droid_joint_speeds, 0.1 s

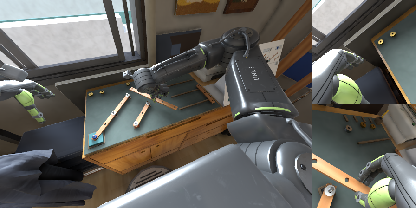R joints 105 32 -110 119 71 -102 139, 437 -167 80, 0 0 -100, 59 -81 0, 16, tips 15 30 124, 24 61 125, 6 61 125, -9 40 59, -20 38 54. L joints 70 58 -40 125 66 -103 52, 440 251 206, 0 0 -100, -100 0 0, 96, tips 15 12 123, 21 -106 124, 4 -106 125, -13 -107 122, -28 -104 102. Torso joints 352. Base. Head -21 51. Camera 93 -27 495, 58 -23 -78, -36 -93 0

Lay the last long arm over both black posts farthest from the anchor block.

[-0.01, -0.09, 0.02, 0.05, -0.11, 0.07, -0.08, 0.99, 0.000, 0.000, 0.000, 0.000, 0.000, 0.000, 0.000, 0.000, 0.000, 0.000, 0.000, 0.000, 0.000, 0.000, 0.000, 0.02, -0.01, 0.00, -0.01, 0.01, -0.02, 0.00, 0.00, 0.000, 0.000, 0.000, 0.000, 0.000, 0.000, 0.000, 0.000, 0.000, 0.000, 0.000, 0.000, 0.000, 0.000, 0.000, -0.005, 0.000, 0.000, 0.00, 0.00, 0.00]
